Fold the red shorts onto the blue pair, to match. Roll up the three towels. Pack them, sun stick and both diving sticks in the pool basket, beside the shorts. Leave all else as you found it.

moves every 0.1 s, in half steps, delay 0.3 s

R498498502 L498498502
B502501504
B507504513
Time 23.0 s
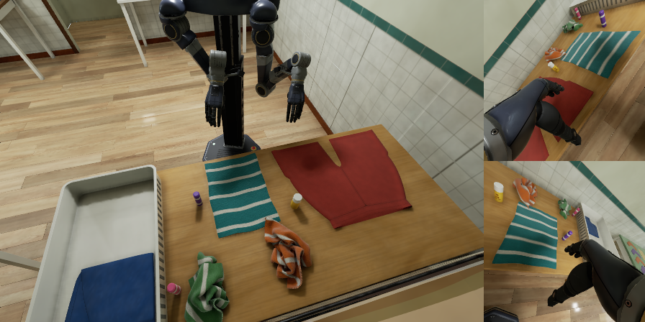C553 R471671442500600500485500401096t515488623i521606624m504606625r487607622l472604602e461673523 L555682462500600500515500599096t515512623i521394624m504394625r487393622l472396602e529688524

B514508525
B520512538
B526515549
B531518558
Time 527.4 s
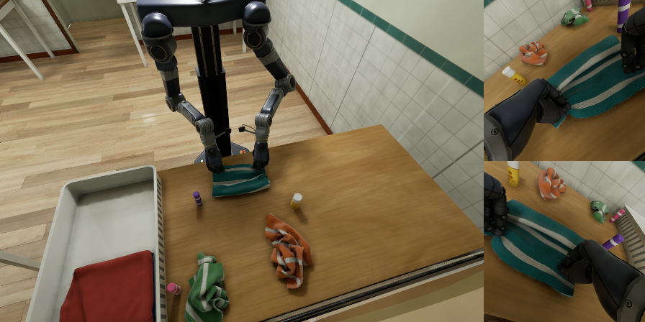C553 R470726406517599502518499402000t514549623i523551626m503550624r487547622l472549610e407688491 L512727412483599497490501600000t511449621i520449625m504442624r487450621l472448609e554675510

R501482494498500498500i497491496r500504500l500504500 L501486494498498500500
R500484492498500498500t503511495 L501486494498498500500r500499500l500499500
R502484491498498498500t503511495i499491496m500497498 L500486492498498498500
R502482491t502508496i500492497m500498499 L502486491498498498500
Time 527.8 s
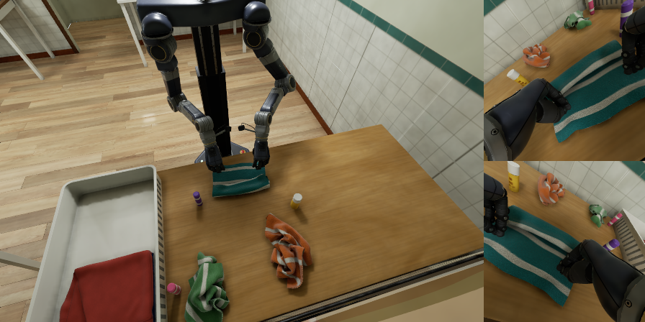C553 R471722404517599501519497402000t513548623i522551626m504551625r487548622l472550610e409688491 L512724410483599495489503599000t511449621i520449625m504442624r487450621l472448609e554675509

R502484489498500500500t502504498i500495498m500499500 L502488491t506485493i500513494m500504498
R501490494498500500500t501499499i500498499m500501500 L501492496t505494497i501508497m500501499
Rm500501500 Lt503503501i500503500m500499501
Rt501500499 Lt502506502i499499501m500499501
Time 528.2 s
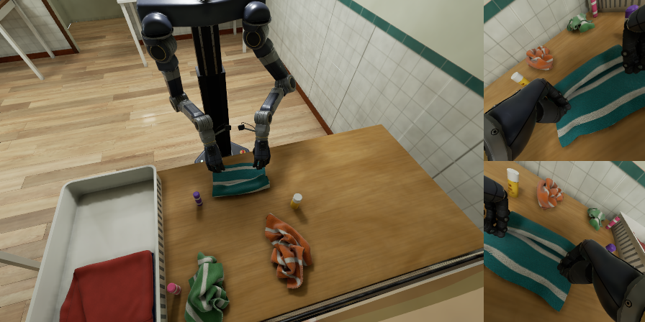C553 R471719402518598499520496402000t513547623i522552626m504552625r487551622l472553610e413688490 L513721408484598494487504599000t511449621i520449625m504442624r487449621l472447609e554675507

R498500502i500498500 Lt502504501
Li500501500
Lt503502500
Rt500501500 Li501500500
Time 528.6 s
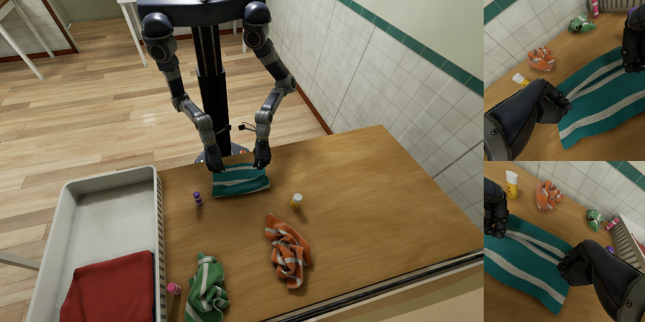C553 R472718401518598499520495402000t514545622i523552626m504552625r487551622l472553610e413688490 L513720408484598494487504599000t511452622i522450626m504441625r487449621l472447609e555675507

Rt500501500e506506501 L498498500e503504497
R498498502e510514500 Le505510497
Rm500499500e512518497 Le507514496
Re514522497 Le507518494
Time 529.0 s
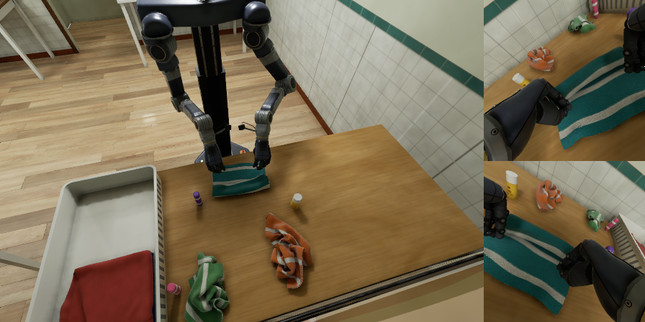C553 R472718401518598499520495402000t514545622i523551626m504552625r487551622l472553610e414688490 L513720408484598494487504599000t511454621i522451625m504441625r487449621l472447609e555675507

Re518528496 L498498502e509522494
Re522532497 Le510524492
Re526536496 Le512526489
R500496502e527538494 Lm501500499e512528487
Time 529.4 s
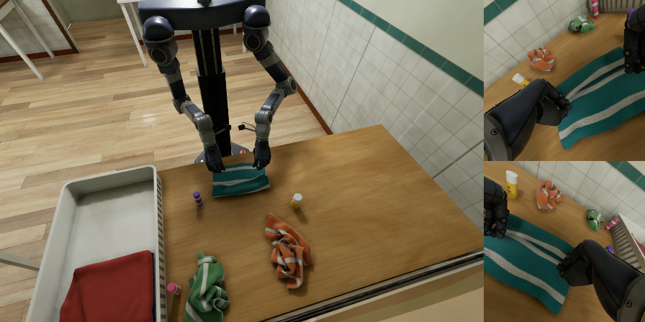C553 R472718401518598499520495402000t513545623i523551626m503552625r487551622l472553610e416693490 L513720407484598494487504599000t512454621i523451625m504441625r487449621l472447609e556679506

Re529538494 Lt502501500e512530487
Re531536493 Le511528485
R498500500e531534493 Le511528485
Re531534491 Le511526485
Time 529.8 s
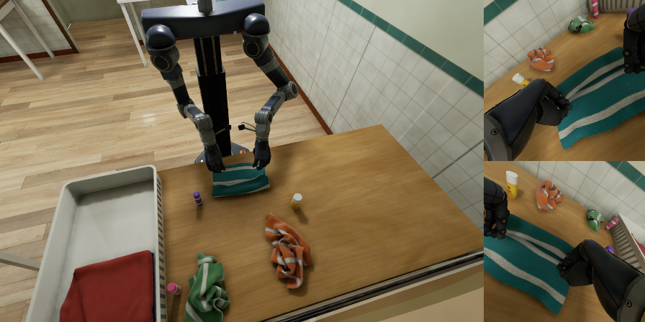C553 R472718401518598499520495402000t513545623i523551626m503552625r487551622l472553610e421702489 L513720408484598493487505599000t512454621i523451625m504441625r487449621l472447609e558685503

Re533534491 Lt502501501e511526485
Re531530491 Lt502506502i500497501m500503501e511524485
R498500502e527524492 Le510520488
R498500502e523520493 Lm500504501e506516489
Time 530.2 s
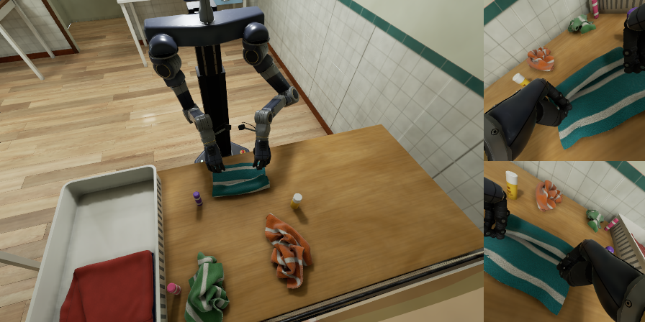C553 R472718401518598499520495402000t513545623i523551626m503552625r487551622l472553610e428709487 L513720408484598493487504599000t512454621i523451625m504441624r487449621l472447609e561692500

Re519514494 L498500502t501502501m499505500e506512490
Lm499506500e505508495
L498500500t501502501i499501500
Lt502493497i499507497m501503498
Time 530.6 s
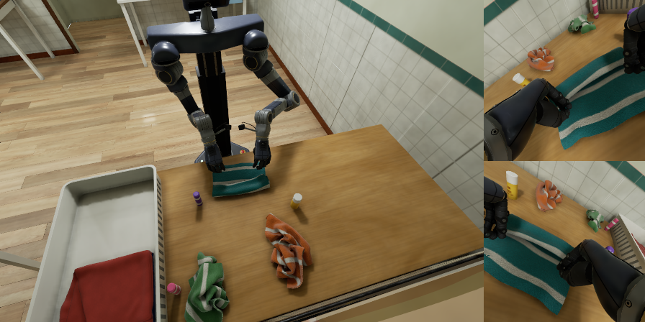C553 R472718401518598499520495402000t513545623i523551626m503552625r487551622l472553610e433714486 L513720408484598494487504599000t513459623i523448626m504444626r487449621l472447609e562695498

Lt503481492i498512495m501504497
Lt504473487i498516493m501506496
Ri499498499 Lt503481491i498511495m500504497
Lt502492496i500507497m500502499
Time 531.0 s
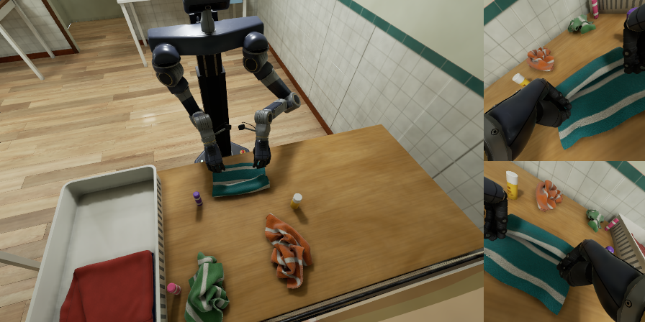C553 R472718401518598499520495402000t513545623i523551626m503552625r487551622l472553610e433715486 L513720408484598494487504599000t514458623i522451625m504450625r487449621l472447609e563696497

R500500492t501499500i500500499m500501500r500502500l500502500 L501500494500498500500t503496497i502504498m500500499r500498500l500499500
R504500471504500501500t500489501i501509501m500507500r500508500l500508501 L505498474502498502500t501508501i500492502m500492501r500491501l499491501
R505500456506500501500t500476501i501520501m499521502r500519501l499519501 L506496460506498501500t500523502i502479502m500479502r500480501l499481501
R506500454506502501500t500474501i500522501m500522501r500522500l500522499 L507496456506496501500t500528503i500475501m500477501r500477500l501479500
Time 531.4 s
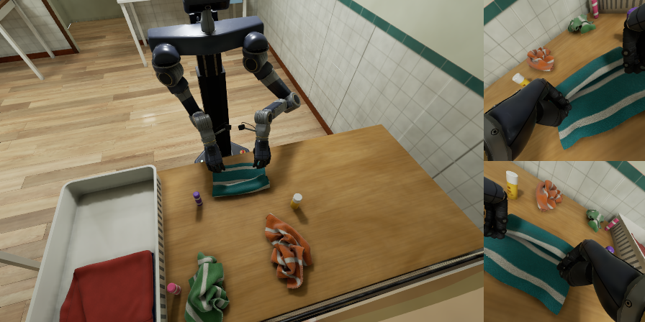C553 R472718401518598499520495402000t513545623i522551626m503552625r487551622l472553610e434714485 L513720407484598494487504599000t513455621i523451625m504449624r487449621l472447609e562696497

R507500456506502501500t501482500m501515499l499515499 L505496458507496503500i500483500r500485499l501487500
R506498460506500501500t501492500i498508499m501506499r500508499l501508499 L504496462507496503500t501509501i498490499r500493499l501492499
R504498462506500501500t501498500 L505496466506496501500e500476461
R505500464506502501500 L505496468504496501500i499498499e501478465
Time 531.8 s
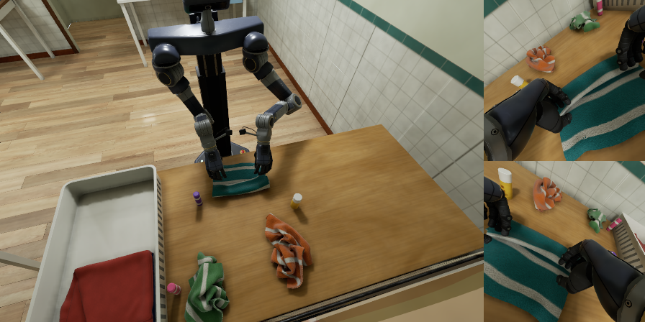C553 R473718391517598504519500402036t513521624i523572627m503573626r487572622l472574610e445709477 L514720399483598498485500599035t514478624i523429627m504427626r487427622l472427610e562692487

R505500466506502501500t501501501i499500500 L506498470504496501500
R504500471506502501500 L504498472506496501500t501499500i499501499
R502500473506500501500 L503498475506496501500
R503500475506500501500 L501498477506496501500
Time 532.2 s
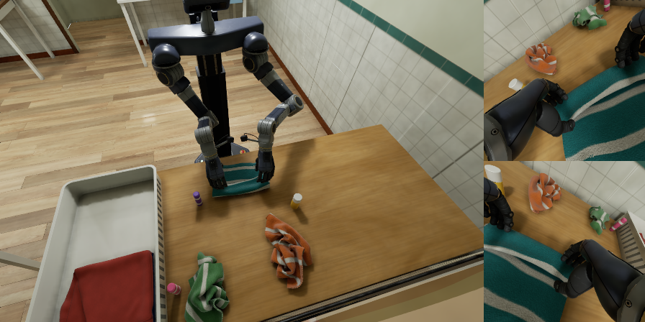C553 R475718383516598509518506402045t514517624i521577626m504576626r487576621l472578610e451704469 L516719391481598502482494598045t514483624i522423626m504424625r487424621l472422609e562687479

R502500479506502501500 L504498479506496501500
R502500481504502501500 L502498483506496501500
R501500485505502503500 L501498487506496501500
R499500488507502503500 L500498490507496503500
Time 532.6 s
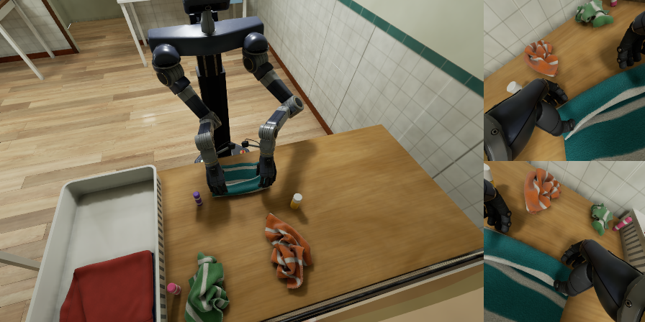C553 R476719377516598515518512402043t515518625i521576626m504576626r487576621l472578609e454700463 L517719385481598507479489597044t515483624i521424625m504424625r487424621l472422609e560684473

R500500492506500501500 L498498492507498503500
R501500496506500501500 L501498496504498501500
R498506498 L500502498504496501500
R498514500502500500500 L498512500502498500500
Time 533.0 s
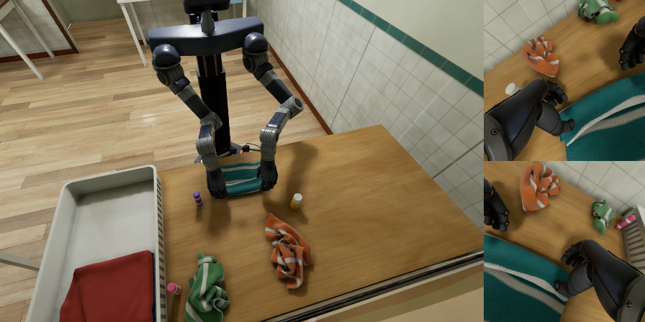C553 R476719373514597519516517403043t515518625i521576626m504576626r487576621l472578610e456697458 L517719382479597512477483596044t515483624i521424625m504424625r487424621l472422609e558681469

R498524502 L498522502
R498528502 L500528502
R500526502e499504506 L500526500
R500522502 L498524502
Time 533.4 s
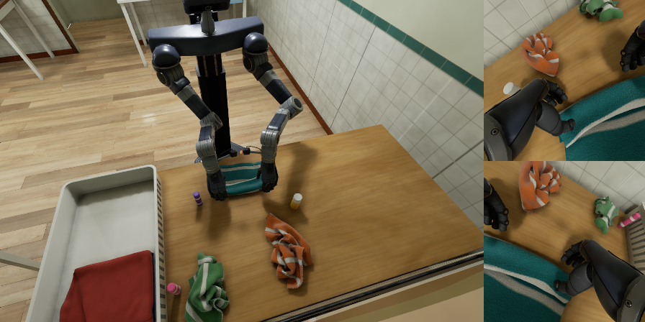C553 R476721373514597522516520403043t515518625i521576626m504576626r487576621l472578609e455697458 L517721382478597514475481595044t515483624i521424625m504424625r487424621l472422609e557682469

R498518502 L498520502
R496516501 L498516502e500500500
R498512500 L498510502
hold
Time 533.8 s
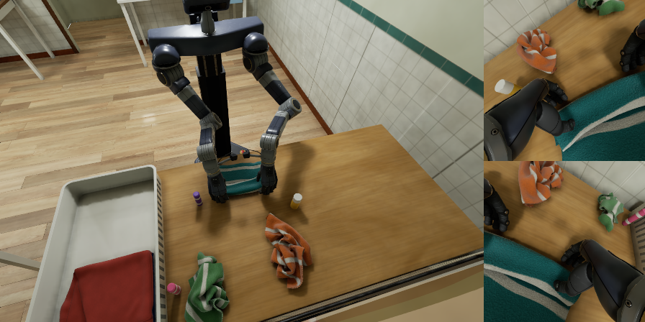C553 R476727373514596522517520403043t515518625i521576626m504576626r487576621l472578609e455698460 L517727381478597514475481595044t515483624i521424625m504424625r487424621l472422609e556684470

L498500502
hold
hold
Rt500500499 L498500500
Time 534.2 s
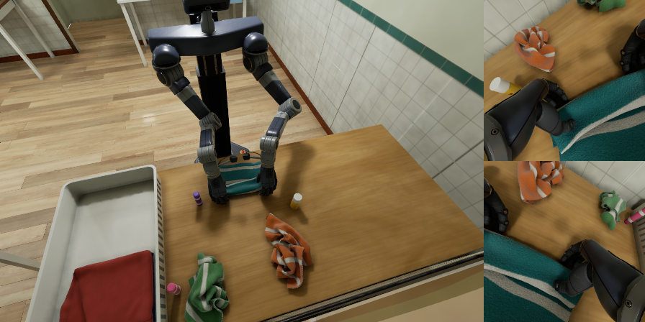C553 R476729373514597522516520403043t515518625i521576626m504576626r487576621l472578610e454699460 L517729382478597514475481595044t515483624i521424625m504424625r487424621l472422609e557684470

R498502502
hold
R500502502 L498500502
R500502502 Lt499500500
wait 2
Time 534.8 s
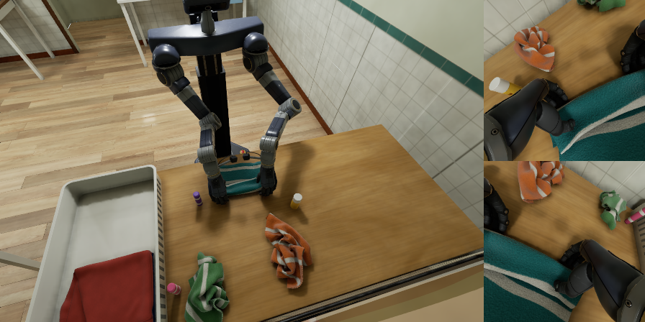C553 R476730373514597522516520403043t515517624i521576626m504576625r487576621l472578609e454699460 L517729382478597514475481595043t515483624i521424625m504424625r487424621l472422609e557684470

R498502502502502500500t500504501i500493500m500495500r500495500l500496500 L498500500502500502500t500495500i500504500m500505500r500505500l500505500
R498502502504502501500 L498500500506500501500
R498502500506500501500t500504500i500492499m500495500r500495500l500496500 L498500500506500501500i500504500m500505500r500505500l500505500
R498502500506500501500t500505500i500493499m500495500r500495500l500496500 L498500500507500503500t500496500i500504500m500505500r500505500l500505500
R498500500509500502500t500505500i500494500m500495500r500495500l500496500 L500500500509500502500t500496500m500505500r500505500l500505500
R500500498509500502500t500505500i500496500m500495500r500495500l500495500 L500498498509500502500t500495500i500503500m500505500r500505500l500505500
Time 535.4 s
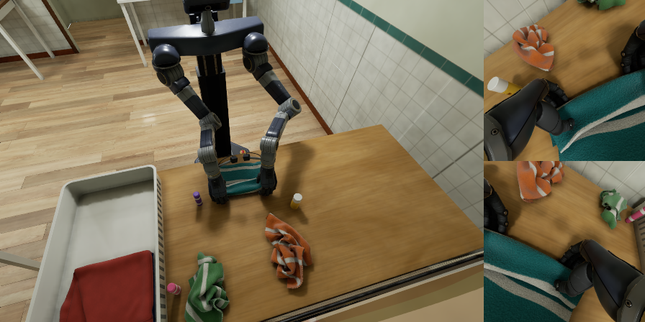C553 R476730373514596524516522404036t515520625i521570626m504571625r487572621l472575609e454698459 L517729382478596517476478594036t515479624i521428625m504428625r487428621l472426609e556683469

R500500498509500502500t500506500i500495500m500495500r500495500l500495500 L500500498509500502500t500495500i500504501m500505500r500505500l500505500
R500500498511500502500t500507500i500494500m500495500r500495500l500495500 L498500498511500502500t500495500m500505500r500505500l500505500
R498502498515502501500t500507499m500495500r500495500l500494500 L500500500513500501500t500494500i500505500m500505500r500505500l500505500
R498500498515502501500t500508499i500494500m500495500r500495500l500494500 L498500500513500503500t500494500i500507500m500505500r500505500l500505500
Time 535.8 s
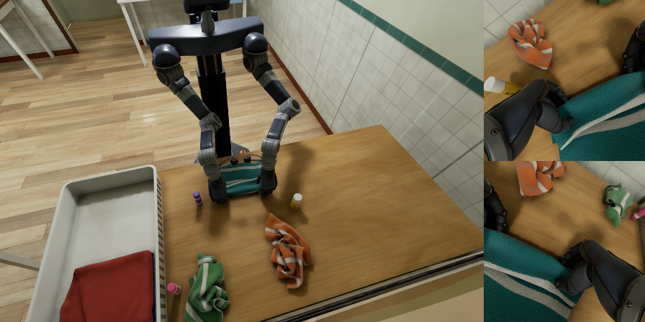C553 R476730373512594530515528405026t515523625i521563625m504565625r487566621l472570610e455695455 L517730381476594523476471593028t515476625i521432625m504434625r487434621l472432609e555681466

R498500500511500502500t500508499i500494500m500495500r500495500l500494500 L500500500511500504500t500494500i500507500m500505500r500505500l500505500
R500500500506498501500i500493500m500495500r500495500l500494500 L498500500509500502500t500493500i500507500m500506500r500505500l501505500
Rt500502500i500492499m500494500r500495500l500494500 Lt500493499i500507499m500506499r500505500l501505500
R498500502502500500500i500491497m500494499r500495500l500494500 Lt500491499i500507499m500506499r500505500l500505500
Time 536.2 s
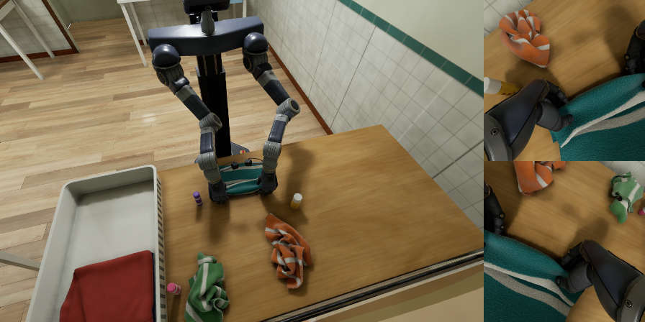C553 R476730373511591540514538409016t515528625i521557626m504559626r487560622l472562610e456691450 L517730381474591532477462589017t515471625i521438626m504440626r487440622l472439609e552679462

Ri500493498m500493499r500494500l500494500 Lt500495499i500507499m500506499r500505500l500505500
R498500502t500504499m500493499r500494500l500494500 Li500507499m500506499r500505500l500505500
Rr501494500l501495499 Li500508499m500507499r500506500l500505500
Rt501515497i499495498m501498498 Li500508498m500507499
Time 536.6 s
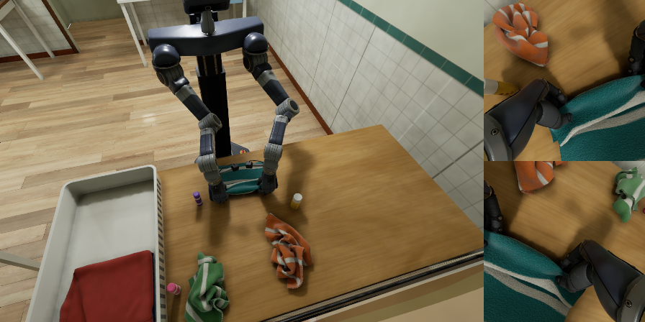C553 R476730373511590543515541410011t515526626i521551626m504554626r487554622l472555610e456691449 L517730381473590535477459588009t514469626i521444626m504445626r487446622l472445609e552678461

Rt502527493i499489496m501495497 Lt501486497i499506498m501503498
Rt503537486i498483492m501492495 Lt502473491i499511495m501506496
Rt504537485i498481492 Lt504462485i498517492m501509494
Rm501490495 Lt505461483i498519491m501511494
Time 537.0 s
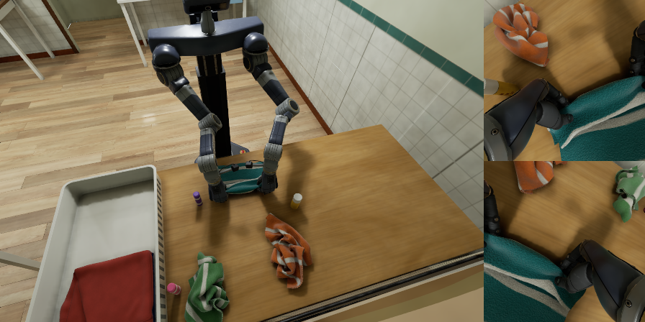C553 R476730373511590543515541410009t515527625i521550626m504551626r488548622l473549609e456691449 L517730381473590535477459588008t514472626i522448626m503449627r487452622l472450609e552678461

Rt504536485i498481491
Ri499481491m500489495
hold
Rt504536484
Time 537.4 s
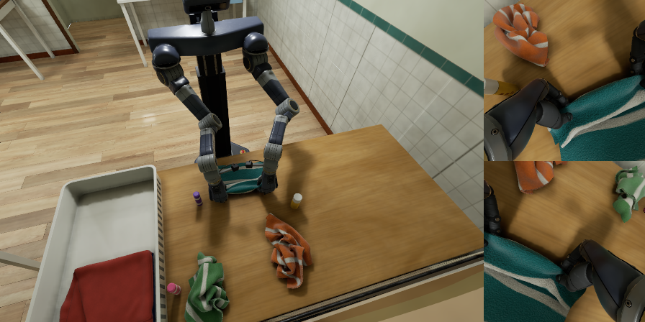C553 R476730373511590543515541410006t515530625i520550625m505551626r488548622l473549609e456691449 L517730381473590535477459588005t514468625i521447626m504448626r487452622l472451609e552678461

Rt504537484m502488494
R498492502494500499500 L500492500494500499500
R500480500483498498500 L500482500485500495500
R500470498477496497500 L498474502478498494500
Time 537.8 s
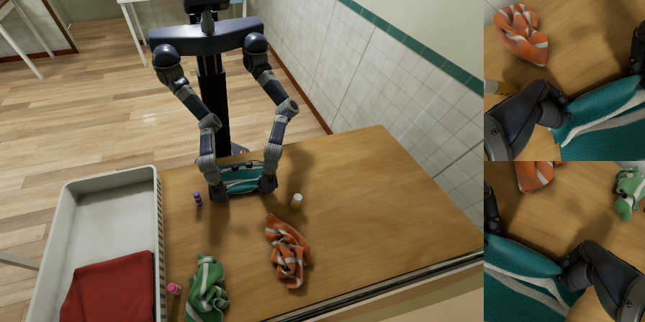C553 R476730373511590543515541410005t515530625i521550626m503551626r488548622l473549609e456691449 L517730381473590535477459588005t514468625i521447626m505448626r487451622l472451609e552678461

R500468498477496497500 L498470502476498495500
R501470496476496495500 L500472500476498493500e519504520
R501474494476496495500 L502476498478500493500
R501476494474496495500 L501476496476500493500
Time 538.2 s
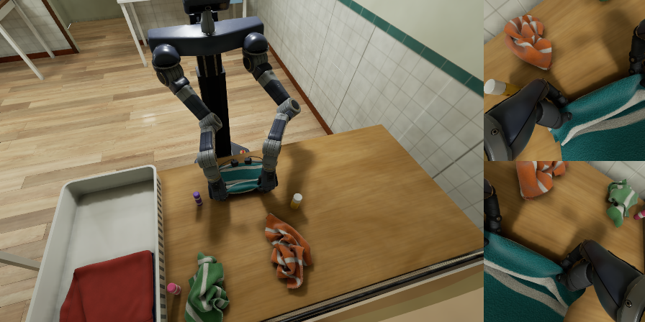C553 R476726372512594531517529406005t516531625i521550626m506551627r488548622l473549609e456694454 L517726381475594523475471593005t515467625i521447626m505448626r487451622l472451609e555681466

R502476491472496494500 L501476494474500493500
R502476489472498494500 L503476493472500494500
R502478489472496494500t503536485i497479490r500499499 L502480491472500492500
R501482487472496494500 L500482490472500492500
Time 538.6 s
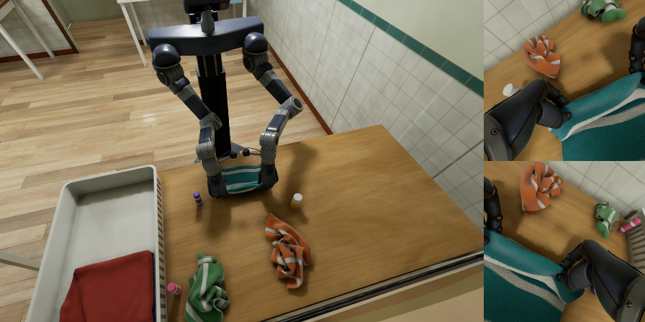C553 R477720369514598513521509403005t516531625i521551626m506552627r488548622l473549609e454698460 L518721379481598505474490596005t515466625i521446626m505448626r487451623l472451609e559682471

R501486487472496492500e487518523 L500484492472500492500e505516521
R502490491472496492500 L501488494472500492500
R501492494472498492500 L501492496472500494500
R499494494472498492500 L499494496472500494500t504466485
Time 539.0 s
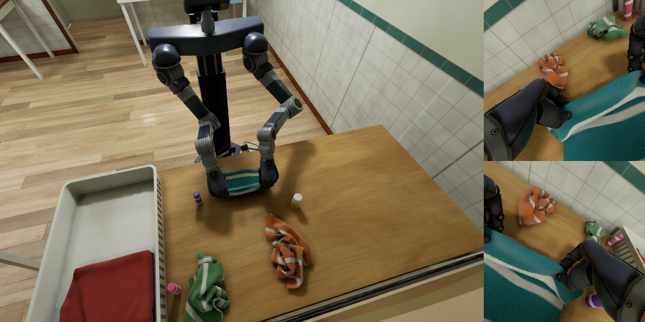C553 R478716365519598492523487404005t517532625i522552626m507552627r488548622l473549609e451703465 L519716376487598484474513596004t515465625i521445627m505447627r487451623l472451609e560686476

R499494496472498492500 L500494498472498492500
R502496498472498492500 L500496498472498492500i498523490
R500498498472500492500 L500498500472500492500
R498500502472500492500 L498500502472500492500e479536537
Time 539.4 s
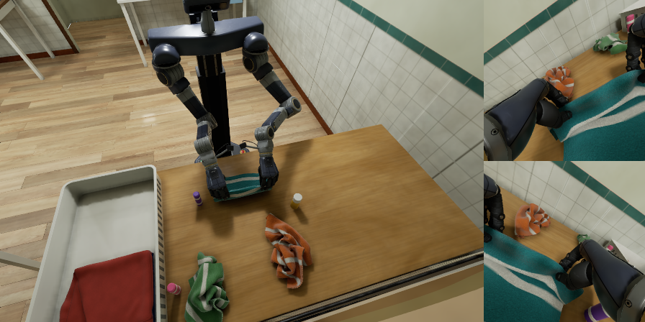C553 R479714363525593472524466409005t517533625i523553626m507553628r487548622l473549609e445708471 L519714373492593463476534591004t515464624i521444627m505446627r487451623l472451609e558693483

R497502507472498492500 L497502507472500492500
R496502511472500492500 L496502511470500492500
R495504515470500492500 L493504516470500494500
R493506522470500492500 L494504522472500492500
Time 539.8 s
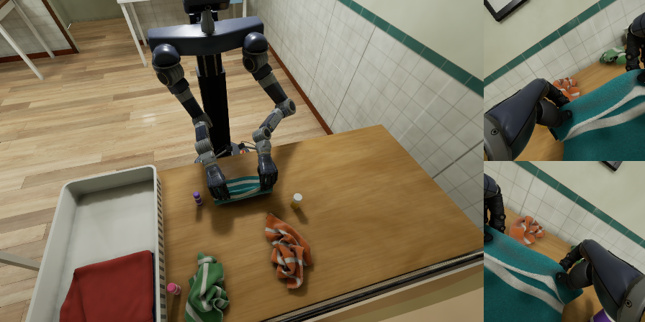C553 R479714362530583453522446419005t517533625i523553626m507553628r487548622l473549609e436713478 L520714373498583444478554581004t517463624i523444627m505446628r487450623l472451609e553702492

R491508526472500492500 L493504526472500492500
R494504522478500493500 L494506522478500494500
R498502511 L496506511489500496500
hold
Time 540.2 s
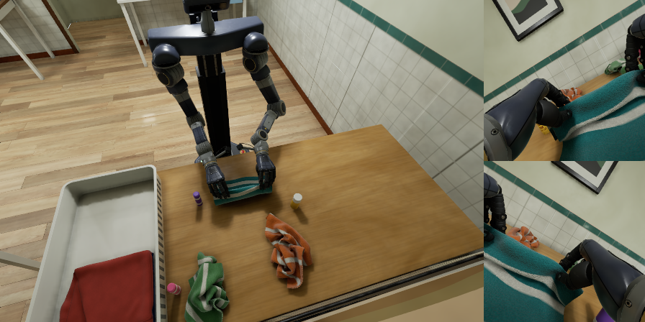C553 R478715365535569436519428433005t517534625i523553626m507554628r487548622l473549609e425717486 L519714376502569428482571568003t517463624i523443627m505445628r487450623l472451609e539713505

hold
hold
R498498502498500500500
hold
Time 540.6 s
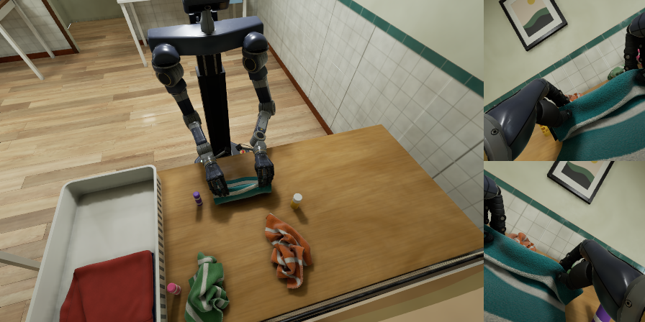C553 R478715366537563432517423438005t517534625i523553626m507554628r487548622l473549609e423717487 L518715377503563423484577562003t517462624i523443627m505445628r487450623l472451609e533715508

hold
R498498502
hold
L500496502
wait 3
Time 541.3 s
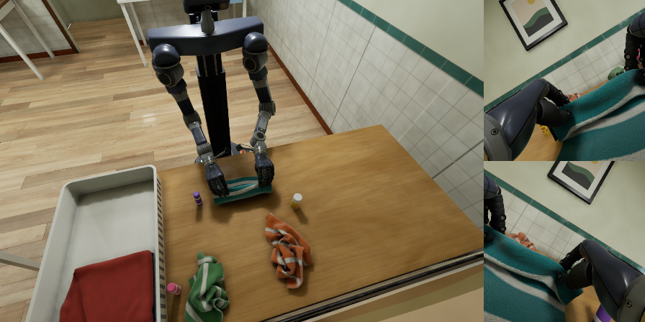C553 R478715366536563432517423438005t517534625i523553626m507554628r487548622l473549609e423717487 L518715377503563423484577562003t517462624i523443627m505445628r487450623l472451609e533715508

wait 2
Re486502493
hold
Re486502493
hold
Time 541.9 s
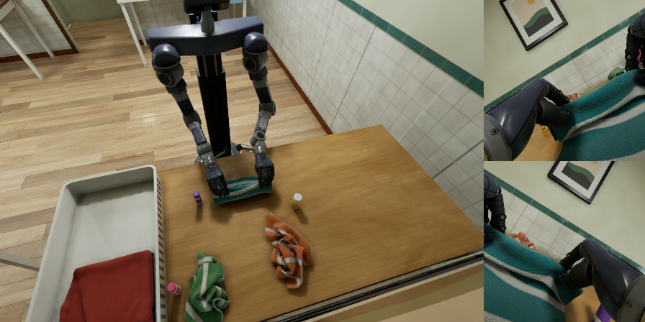C553 R478715366536563432517423438005t517534625i523553626m507554628r487548622l473549609e422717486 L518715377503563423484577562003t517462624i523443627m505445628r487450623l472451609e533715508

Re486500493
hold
Re488502492
hold
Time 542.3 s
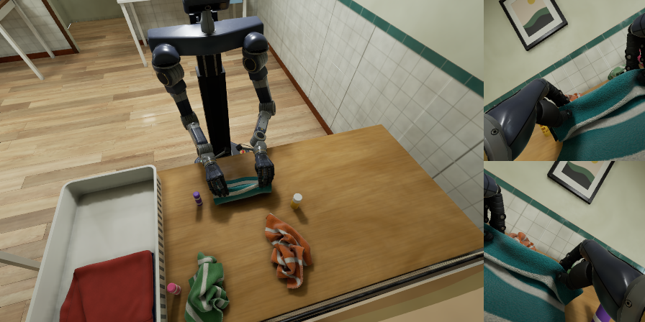C553 R478715366536563432517423438005t517534625i523553626m507554628r487548622l473549609e419718485 L518715377503563423484577562003t517462624i523443627m505445628r487450623l472451609e533715508

R497504505 L499502506498498500500
R498512511498498498500e489500505 L498512511496498499500
R496518511496500499500 L497516513
R494518511496500499500 L495516513496500499500
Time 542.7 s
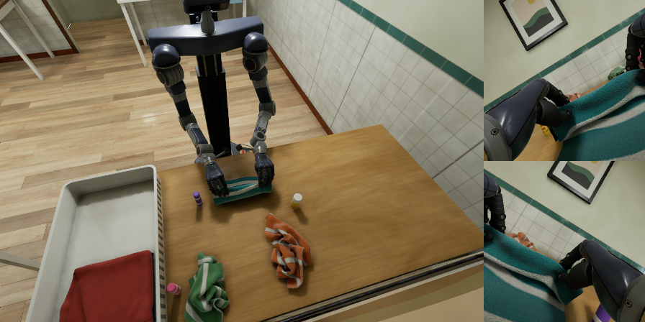C553 R478715367536563432517423438005t517534625i523553626m507554628r487548622l473549609e417718485 L518715378503563423483577562003t517462624i523443627m505445628r487450623l472451609e532715509

R499516515 L497516515
R495514513498500498500 L495516515498500500500
R495514515 L495514515
R496514517500500500500 L496512517
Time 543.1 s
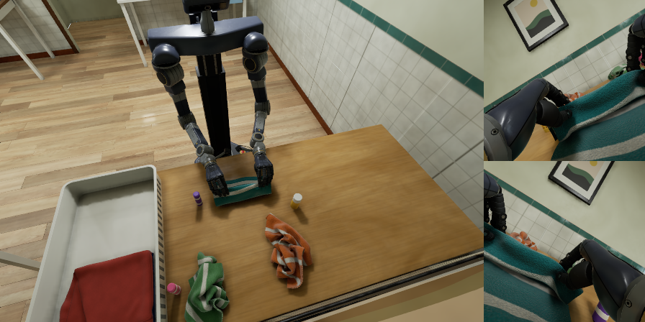C553 R477719369537562431517422440005t517534625i523553626m507554628r487548622l473549609e415718487 L518719380504561421484578560003t517462624i523443627m505445628r487450623l472451609e525717513

R496512517502500500500 L496510517502500502500
R494510518 L496510517504500501500
R494508518502500502500 L494510520504500501500
R494508520504500501500 L496508519504498501500
